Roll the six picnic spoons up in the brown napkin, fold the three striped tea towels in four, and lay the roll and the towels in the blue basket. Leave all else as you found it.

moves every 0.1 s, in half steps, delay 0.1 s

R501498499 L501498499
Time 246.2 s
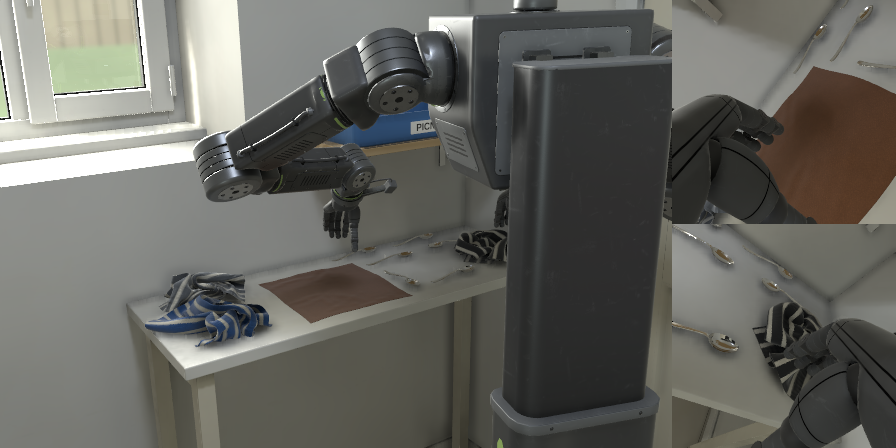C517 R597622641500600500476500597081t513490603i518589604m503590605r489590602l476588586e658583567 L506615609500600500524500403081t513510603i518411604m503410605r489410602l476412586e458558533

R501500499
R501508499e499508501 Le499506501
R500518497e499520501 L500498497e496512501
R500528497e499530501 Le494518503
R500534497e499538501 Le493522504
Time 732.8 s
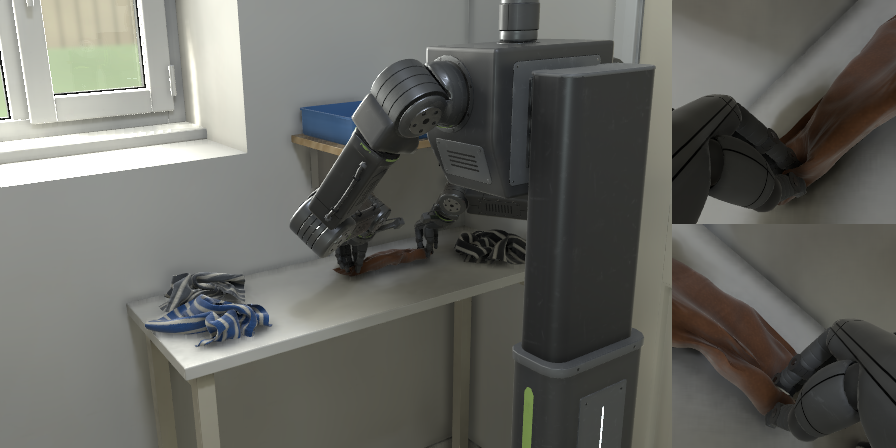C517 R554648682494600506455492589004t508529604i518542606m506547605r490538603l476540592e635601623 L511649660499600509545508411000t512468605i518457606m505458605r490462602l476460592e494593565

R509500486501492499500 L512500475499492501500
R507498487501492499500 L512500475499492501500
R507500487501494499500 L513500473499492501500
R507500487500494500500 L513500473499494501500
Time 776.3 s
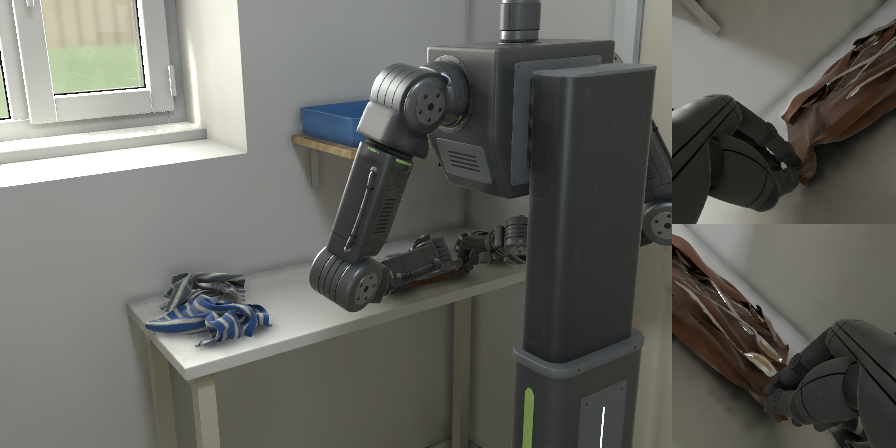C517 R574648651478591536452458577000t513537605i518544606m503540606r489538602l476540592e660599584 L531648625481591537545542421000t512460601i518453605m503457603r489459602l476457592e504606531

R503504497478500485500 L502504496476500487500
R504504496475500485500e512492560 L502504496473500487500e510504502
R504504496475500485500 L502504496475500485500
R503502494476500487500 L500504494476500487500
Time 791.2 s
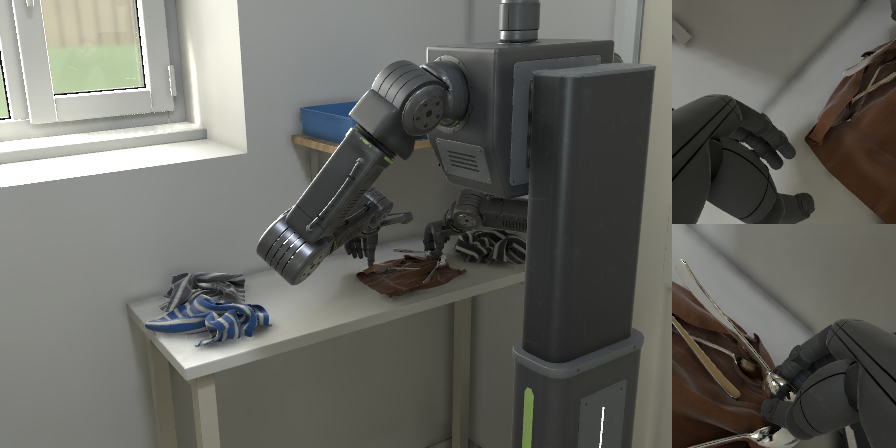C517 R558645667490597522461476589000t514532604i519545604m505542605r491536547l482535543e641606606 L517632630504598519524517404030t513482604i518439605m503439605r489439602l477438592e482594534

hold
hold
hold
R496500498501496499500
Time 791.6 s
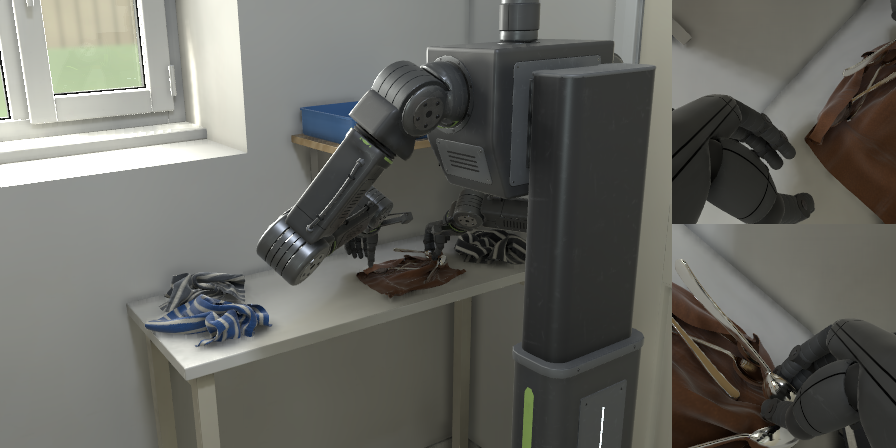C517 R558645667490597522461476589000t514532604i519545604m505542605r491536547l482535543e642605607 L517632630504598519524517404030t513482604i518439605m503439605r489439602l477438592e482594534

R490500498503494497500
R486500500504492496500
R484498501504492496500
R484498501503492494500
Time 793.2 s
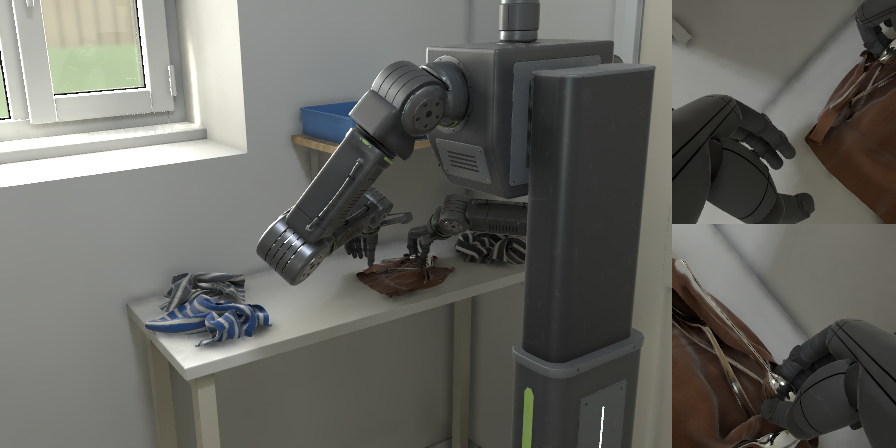C517 R549647668496596528445474580000t514532604i519545604m505542605r491536547l482535543e635606611 L517632630504598519524517404030t513482604i518439605m503439605r489439602l477438592e482594534

hold
hold
Rt500514495i499496498m499493496
Rt499504498i500502500m500502498r500500501l501499502
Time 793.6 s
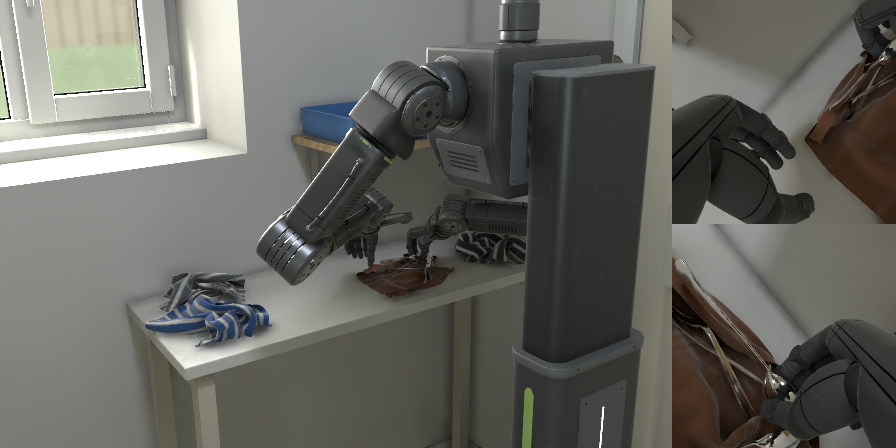C517 R549647668497596528445475579000t514532604i519545604m505542605r491536547l482535543e635606611 L517632630504598519524517404030t513482604i518439605m503439605r489439602l477438592e482594534

Rt499493500i501510501m500512500r500499504l501498505
Rt499489501i501511501m501513500r500498505l501498506
Rt499488501i501510501m500513501
Rt499493501i500505500m500506500r500500502l500500503
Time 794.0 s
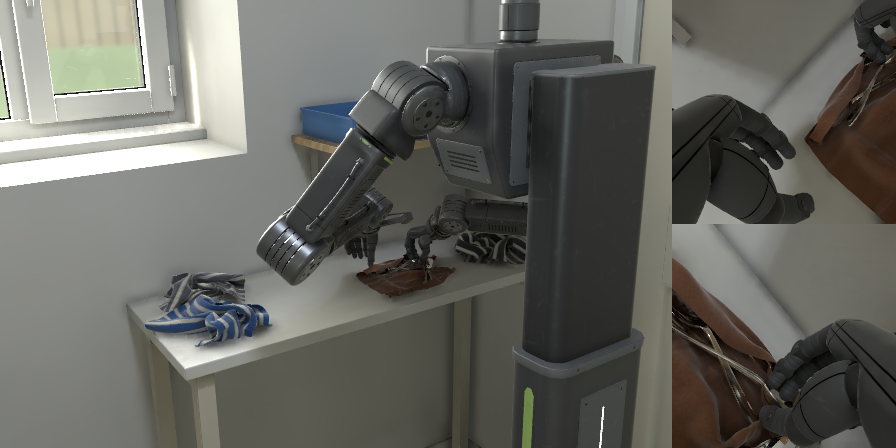C517 R549647668496596528445475579017t513525604i520555605m505554605r491535552l482533548e635606611 L517632630504598519524517404030t513482604i518439605m503439605r489439602l477438592e482594534

Rt500498500r500500502
hold
hold
Rr500500501
Ri500499500
Rr500499501
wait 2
R504492499499500501500t500499500i500501500m500501500
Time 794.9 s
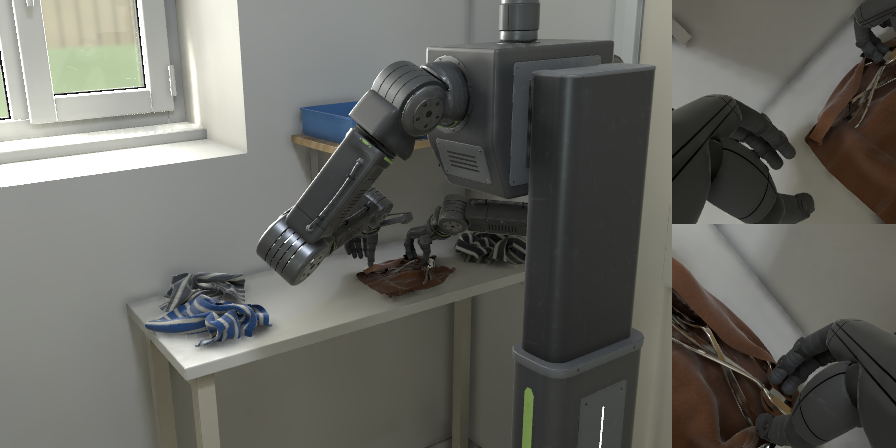C517 R549647668497596528445475579024t513521604i520557605m505558605r491534555l482533550e635606611 L517632630504598519524517404030t513482604i518439605m503439605r489439602l477438592e482594534

R509484497496500501500t500498500i500502500m500502500
R513478496491500503500
R516478496491500503500t500498500i500502500m500502500
R516480496491500503500
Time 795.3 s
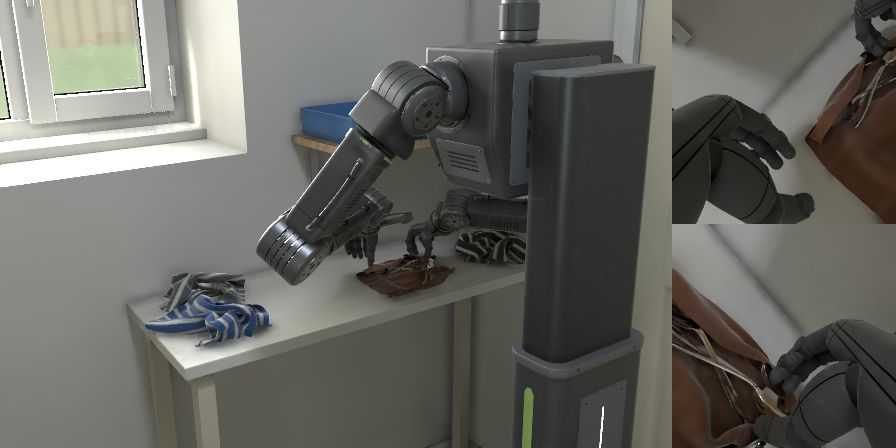C517 R550645667496597525445476580027t513519604i520559605m505559605r491534555l482533550e636605612 L517632630504598519524517404030t513482604i518439605m503439605r489439602l477438592e482594534

R517482495493500504500t500498500i500502500m500502500
R521486494493502504500t500499500m500501500
R524486494493502504500t500498500i500502500m500501500
R524488494493502504500t500499500m500501500
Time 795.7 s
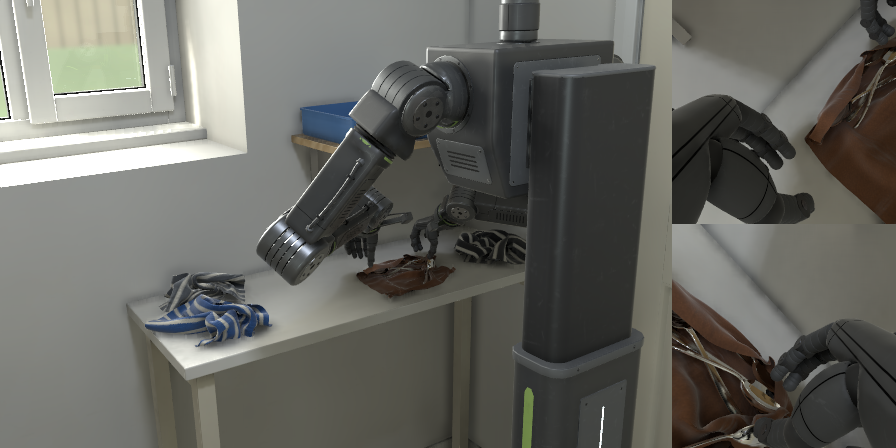C517 R553642667494598521446479582031t513518604i520561605m505561605r491534555l482533550e639604613 L517632630504598519524517404030t513482604i518439605m503439605r489439602l477438592e482594534

R524488494493502504500t500498500
R523488495493502504500t500499500m500501500
R523488495494502503500
R516490496496500501500
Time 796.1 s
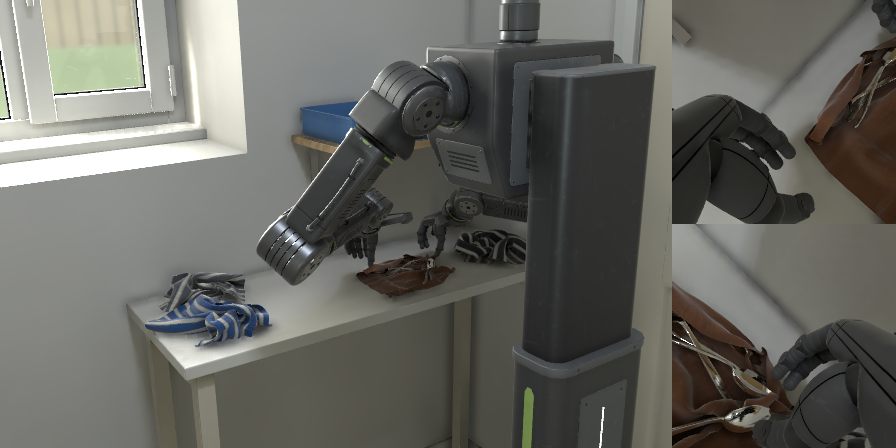C517 R557640666492598517447481583033t512516604i520562605m505562605r491534555l482533550e644603612 L517632630504598519524517404030t513482604i518439605m503439605r489439602l477438592e482594534

hold
R503498497
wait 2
R507502490499496499500t500503500i500499500m500499500
R516504482499494499500t501508499i500497500m500497499r500500499l500500498
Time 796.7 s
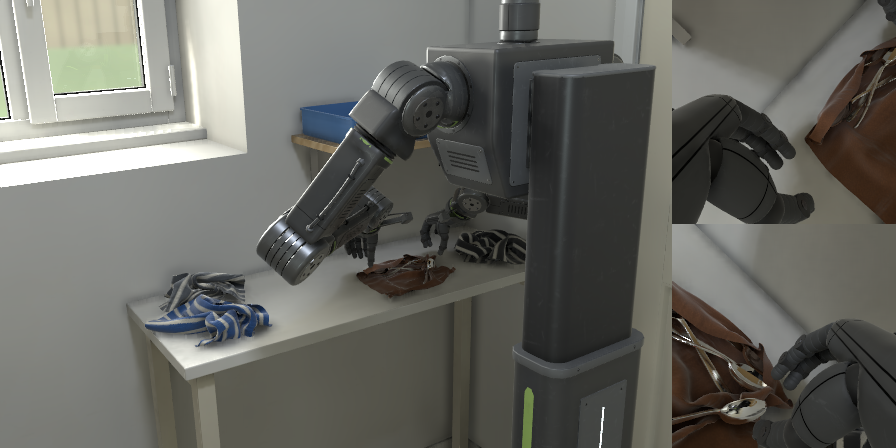C517 R558639665491598515447482583034t512516604i520562605m505562605r491534555l482533550e646602613 L517632630504598519524517404030t513482604i518439605m503439605r489439602l477438592e482594534

R522506477499490496500t500501500i500499500m500499500r501500500l500500499
R525508474499490496500t500506499i500497499m500497499r500500499
R523508475499490496500t500499500i500499500m500499500r500500501l500500501
R521510475499490496500t500503500i500499500
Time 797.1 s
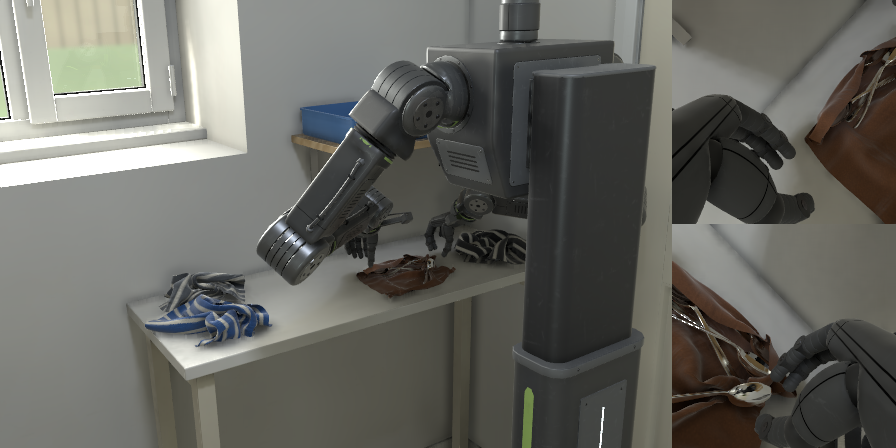C517 R561640662492599514443484581027t513521604i520560605m505560605r492534555l482533549e650601612 L517632630504598519524517404030t513482604i518439605m503439605r489439602l477438592e482594534

R518514478496490493500t501508498i499496499m500496499r500500499l500500499
R515520481493488493500t500498501i500500501m500499501r500500501l501500500
R512524483490488493500t500502500i500499500m500499500r500500499e512486516
R509524486492488494500t499494501i501502501m500501501r500500501e511486517
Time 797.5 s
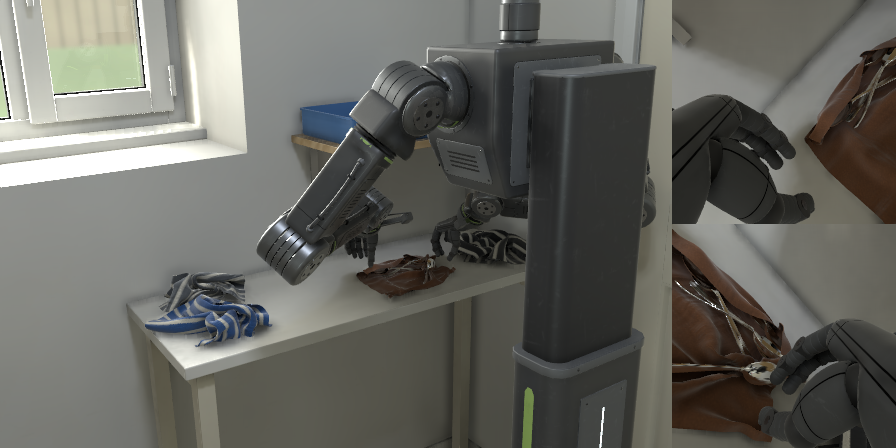C517 R565643658495599512438488577019t513526603i519557605m505557604r492534555l482533549e653599612 L517632630504598519524517404030t513482604i518439605m503439605r489439602l477438592e482594534

R507516490
R504508493497496497500
R503502497
hold
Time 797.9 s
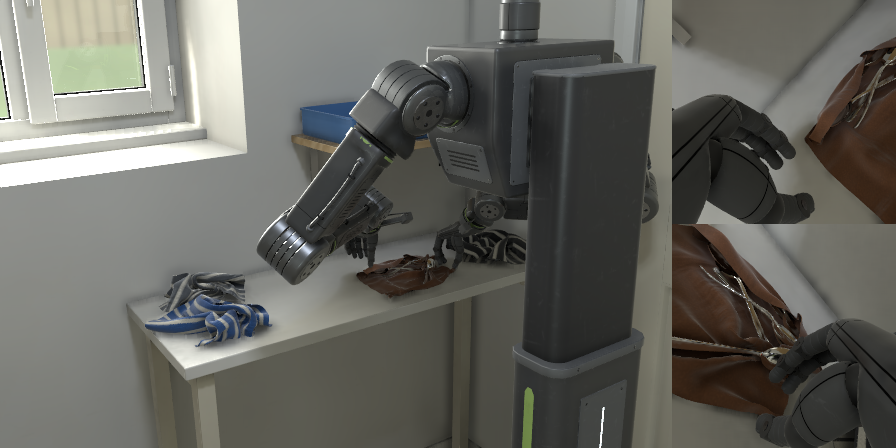C517 R566646657497600508434492574026t512520604i520559605m505558605r492534556l483533550e655597614 L517632630504598519524517404030t513482604i518439605m503439605r489439602l477438592e482594534

hold
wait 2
R499504499
R499508499499500499500
R499512499
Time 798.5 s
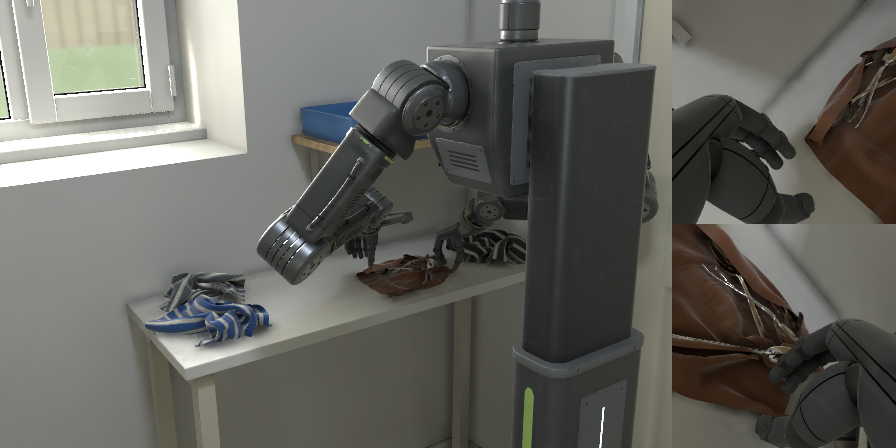C517 R566647657498600508433493574026t512520604i520559605m505558605r492534556l483533550e655597614 L517632630504598519524517404030t513482604i518439605m503439605r489439602l477438592e482594534

R499512499
R499514499499500499500
R500512497
R500508497
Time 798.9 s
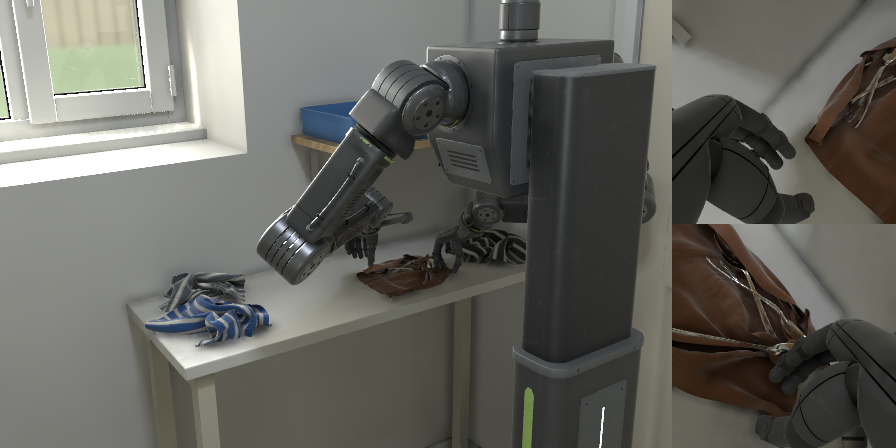C517 R566649657499600507433494574026t512520604i520559605m505558605r492534556l483533550e654598614 L517632630504598519524517404030t513482604i518439605m503439605r489439602l477438592e482594534

hold
hold
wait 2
R500502500
R499506501
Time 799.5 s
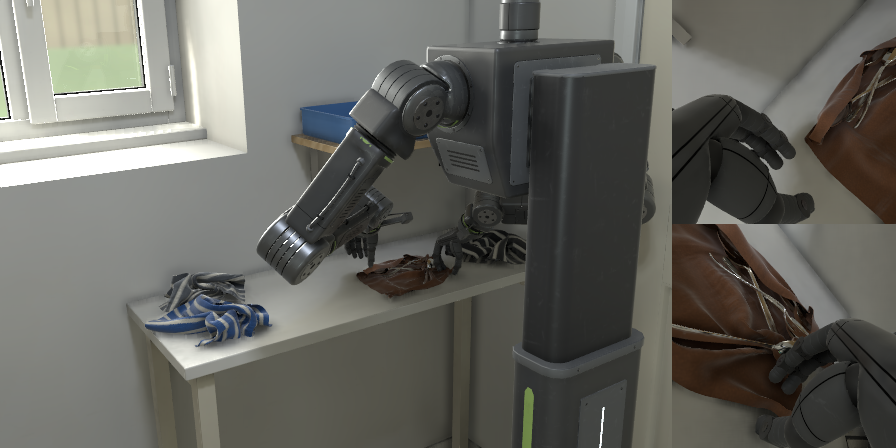C517 R566650657499600506433495574026t512520604i520559605m505558605r492534556l483533550e653598614 L517632630504598519524517404030t513482604i518439605m503439605r489439602l477438592e482594534

R497508503
R497508503
R499506501
hold
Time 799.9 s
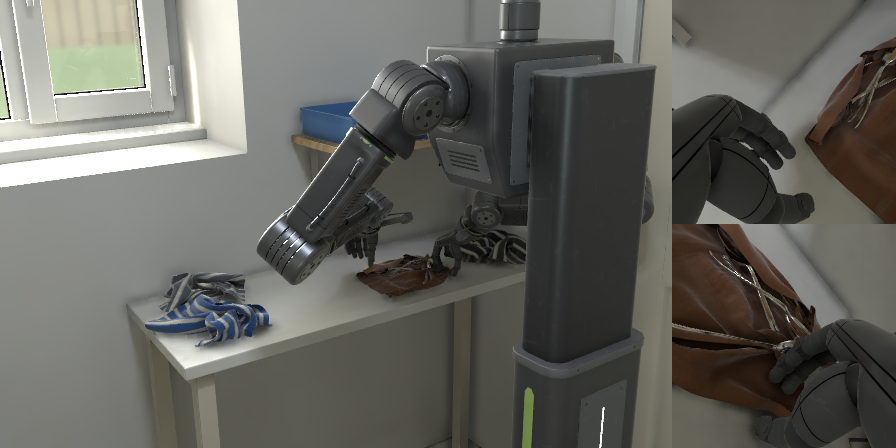C517 R565651657499600506433495574027t512519604i520559605m505558605r492534556l483533550e653598614 L517632630504598519524517404030t513482604i518439605m503439605r489439602l477438592e482594534

R501504499 L500500500
Rt501503501i500496500m500497500
R501502499t501505501i500494500m500495500
Rt501505500i500494500m500495500
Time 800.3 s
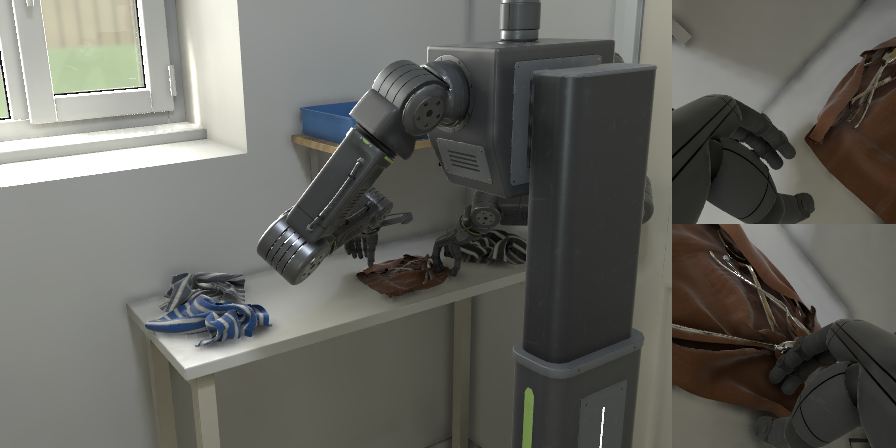C517 R565651657499600506433495574025t512519605i520557606m505557605r492534556l483533550e652599614 L517633630504598519524517404030t513482604i518439605m503439605r489439602l477438592e482594534

Rt501507500i500494500m500495500
R500502500t501507499i500494500m500495500
Ri500494500m500495500
Rt500507500i500494500m500495500
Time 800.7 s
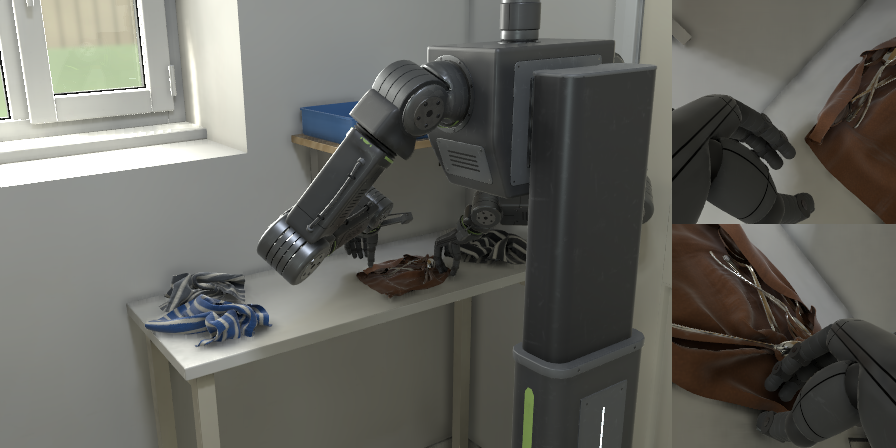C517 R565651657499600506433495574014t512524605i520549606m505551605r492534556l483533550e652599614 L517633630504598519524517404030t513482604i518439605m503439605r489439602l477438592e482594534

Rt500505500i499494500m500495500
Rt500506500i499493499m500495500
Rt500507499i500493498m500495500
Rt500507499m500495499
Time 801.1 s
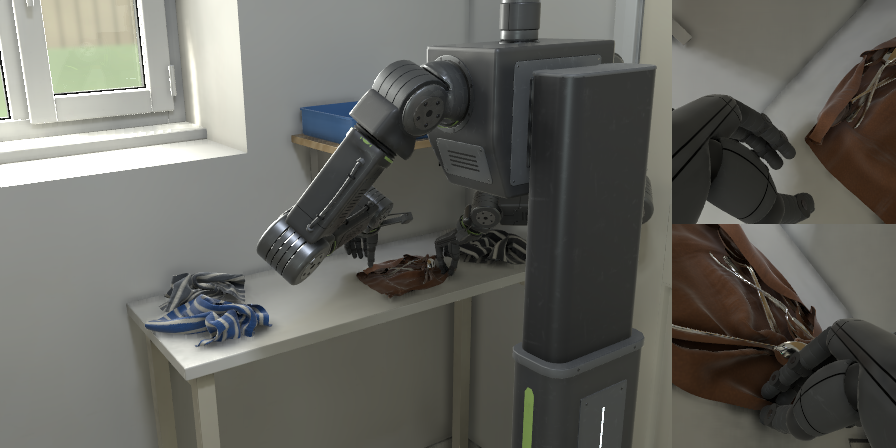C517 R565651657499600506433495574002t512529605i520542606m505544605r492534556l483533550e652599614 L517632630504598519524517404030t513482604i518439605m503439605r489439602l477438592e482594534

Rt500506500m500494500
Rt500506500
Rt501508499
Ri499500500
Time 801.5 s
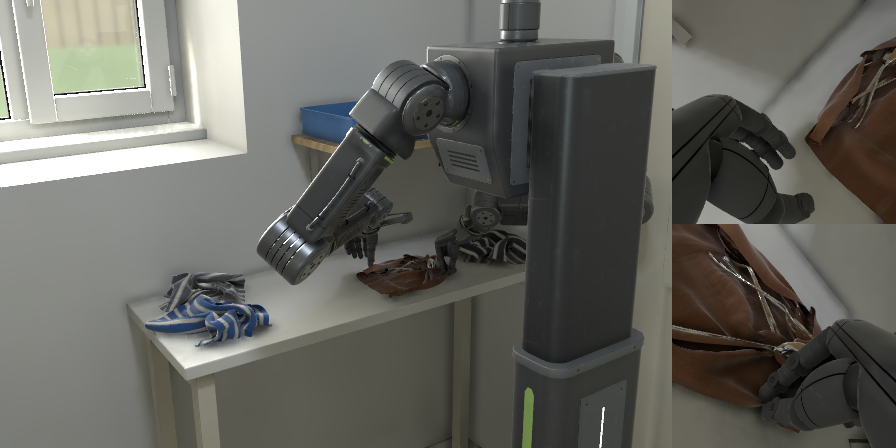C517 R565651657499600506433495574000t512531606i521540605m506541607r492534556l483533550e652599614 L517632630504598519524517404030t513482604i518439605m503439605r489439602l477438592e482594534

Rt502515495i498496499m499492496r500500499l500500499
Rt503523491i496492497m498488493r500500497l500500498
Rt503528487i496489495m497486491
Rl500500498
Rr500500498l501500498
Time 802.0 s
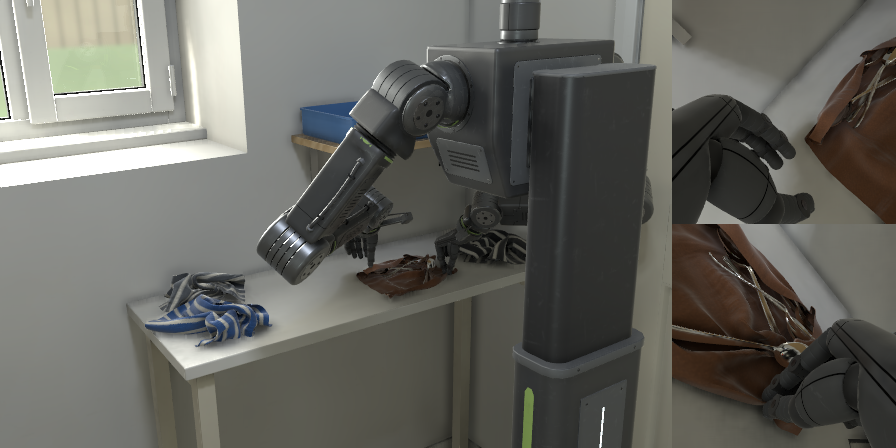C517 R565651657499600506433495574000t512533605i517541605m506540606r492534553l482533548e652599614 L517633630504598519524517404030t513482604i518439605m503439605r489439602l477438592e482594534

Rm498487492r500500498
Rr500500498l500500498
Rt504527488i501488495r500500498l500500498
Rr500500498
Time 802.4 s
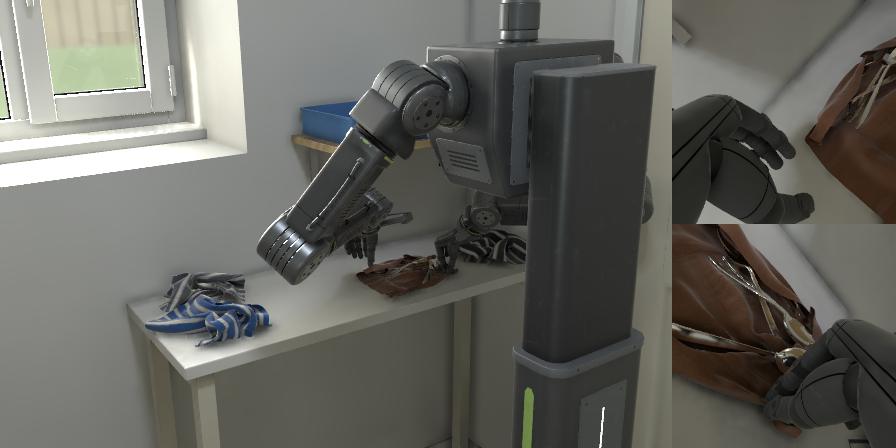C517 R565651657499600506433494574000t511533605i515541605m505540606r492533551l482533546e652599614 L517632630504598519524517404030t513482604i518439605m503439605r489439602l477438592e482594534

R509498495503502503500r500500498l500501498
R514494492507506507500r500501498
R520490486511508509500
R522488485511508509500l500501499
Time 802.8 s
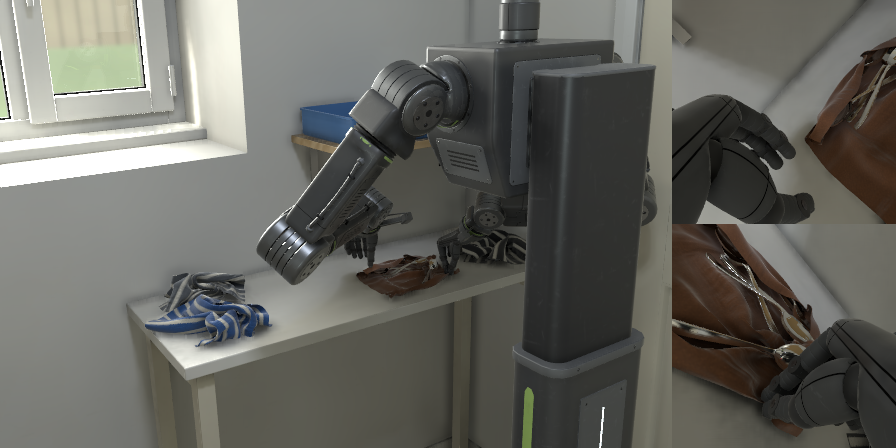C517 R566650657497600508435492575000t512533605i519539605m505539606r492534548l482534544e654598613 L517633631504598519524517404030t513482604i518439605m503439605r489439602l477438592e482594534

R523492484510508505500r500501499
R522496485510508505500
R520500484508508503500
R522500482507508504500r499501499
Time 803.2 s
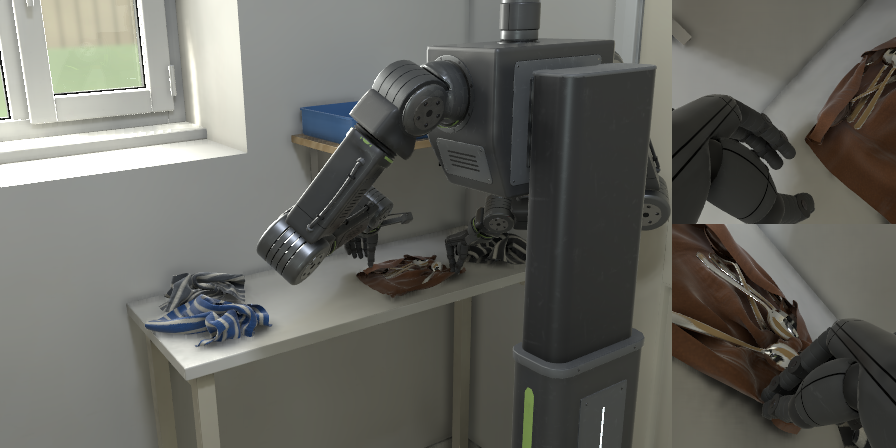C517 R570649654494599515439485578000t512533605i519539605m505539606r492535547l482535543e658598607 L517632630504598519524517404030t513482604i518439605m503439605r489439602l477438592e482594534

R523500481507508504500
R525500482507508504500
R522500482508508503500r500501500
R523498484508510503500
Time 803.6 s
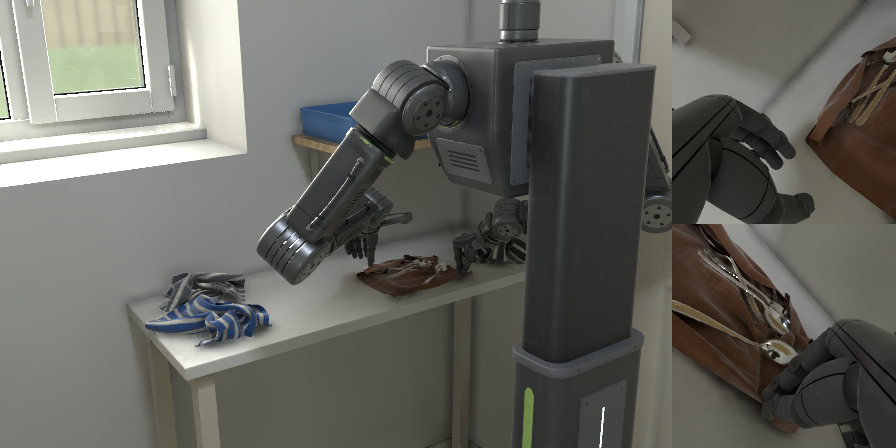C517 R574649652492598519443480580000t512533605i519539605m505539606r491536547l482535543e661598600 L517632630504598519524517404030t513482604i518439605m503439605r489439602l477438592e482594534

R522500482508510503500
R522500482507508504500
R516500488506506503500
hold
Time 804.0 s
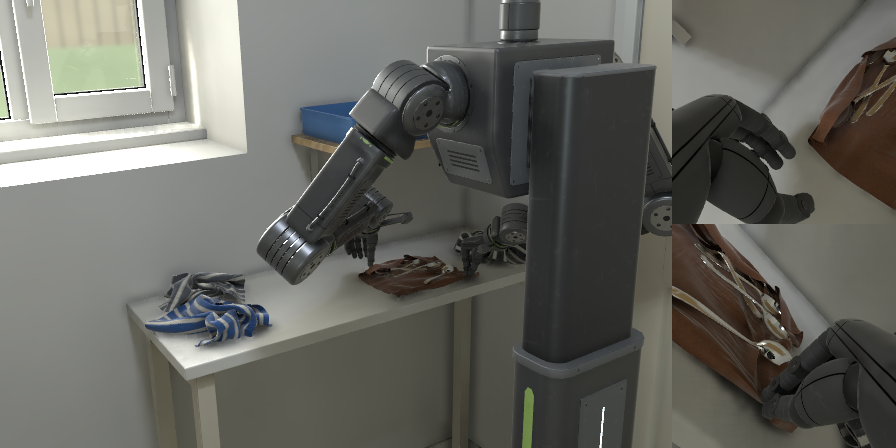C517 R577649649491597524448475582000t512533605i519539605m505539606r491536547l482535543e663598594 L517632630504598519524517404030t513482604i518439605m503439605r489439602l477438592e482594534

hold
hold
hold
hold
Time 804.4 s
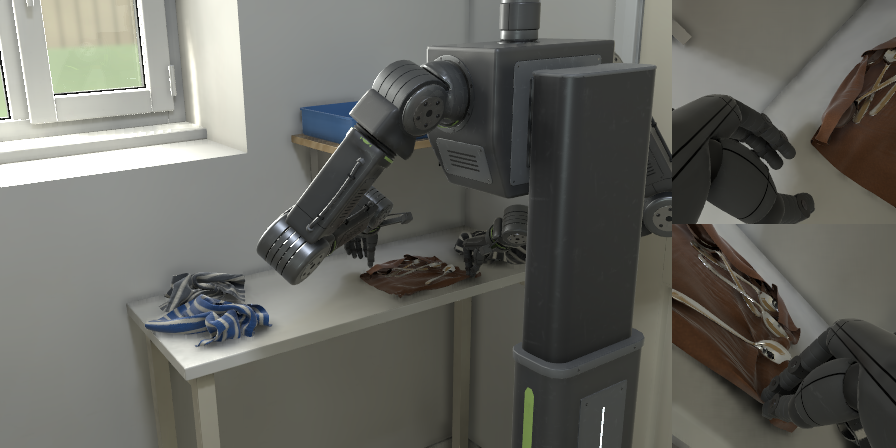C517 R578649649491597524449474582000t513533605i519539605m505539606r491536547l482535543e663597592 L516633631504598519524517404030t513482604i518439605m503439605r489439602l477438592e482594534

hold
hold
hold
hold
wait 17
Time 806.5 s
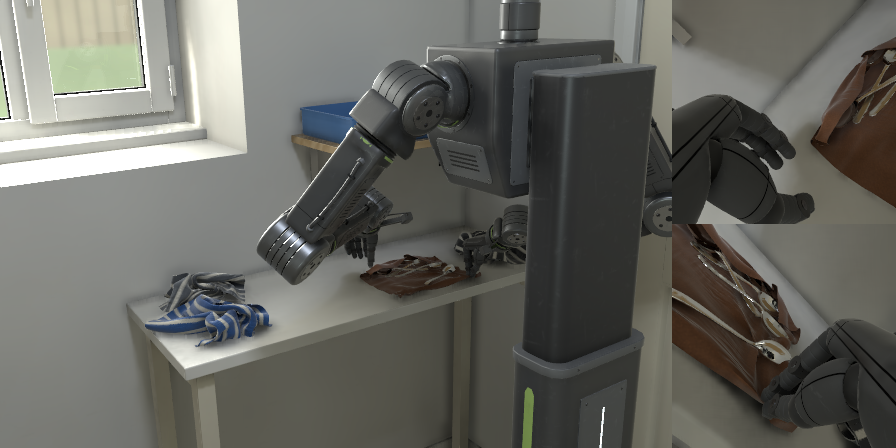C517 R578649649491597524449474582000t513533605i519539605m505539606r491536547l482535543e663597592 L517633631504598519524517404030t513482604i518439605m503439605r489439602l477438592e482594534

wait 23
R503498497t503525489i498491496m498489493
R502496496t502513494i500500499m500499497r500500501l500500501
Rt500496498i501512501m500512499r500499504l501499504
Rt499488499i499517501m500518500r500498505l501498506
Rt499485500i500517500m499518501
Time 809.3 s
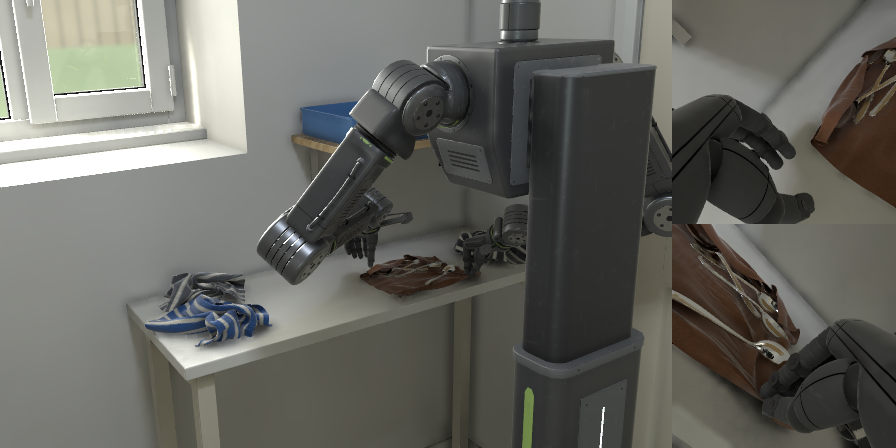C517 R578649649491597525449474582000t513533604i521545606m506545605r492536550l482534545e663597591 L517632631504598519524517404030t513482604i518439605m503439605r489439602l477438592e482594534

Rt499489500i499511499m499510500l500499503
Rt500496500i499505500m500503500r500500502
Ri500501500l500500501
Rr500500502l500500501
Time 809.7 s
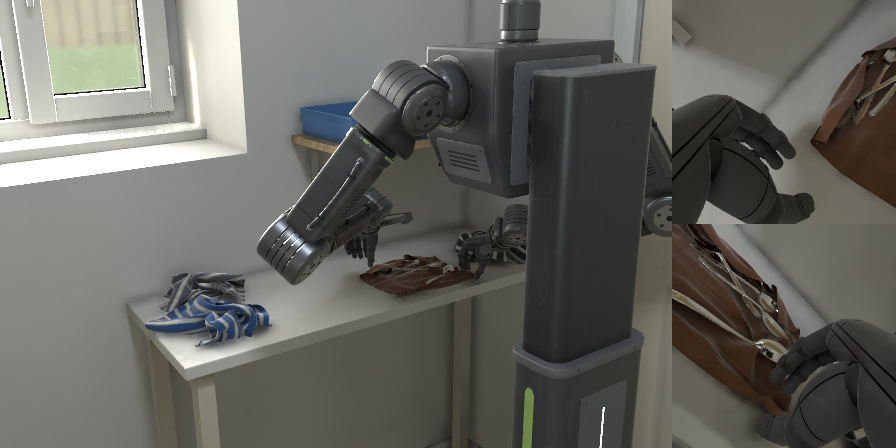C517 R578649649491597524449474582025t513520604i520558605m505558605r492534553l482533549e663597591 L517633631504598519524517404030t513482604i518439605m503439605r489439602l477438592e482594534

Ri500499500
hold
Rr500499501
hold
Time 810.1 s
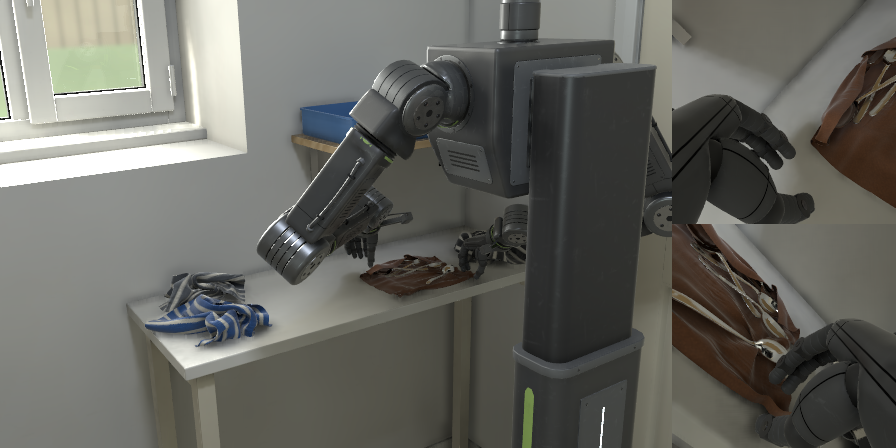C517 R578649649491597524449474582025t513521604i520558605m506558605r492534555l482533550e663597591 L517632631504598519524517404030t513482604i518439605m503439605r489439602l477438592e482594534

hold
hold
hold
R494482508496498501500t500496500i500504500m500503500
R485466517493498504500t500497500
